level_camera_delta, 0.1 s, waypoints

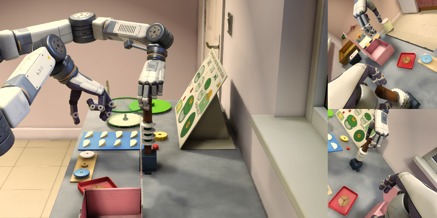R -198 469 1240, 0 100 0, 89 0 45, 58, tips 15 10 124, 24 83 126, 7 83 125, -10 40 66, -21 39 59. L -52 510 1469, -1 100 1, 23 -1 97, 38, tips 15 -20 124, 23 -73 125, 6 -73 125, -10 -40 62, -22 -39 57. Base. Camera 736, 0 34 94, 100 0 0

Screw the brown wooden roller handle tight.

R500500499500501501501t500500500i500500500m500500500r500500500l500500500 L500499499499389499499t500501500i500500500m500500500r500500503l500500502 B500500500
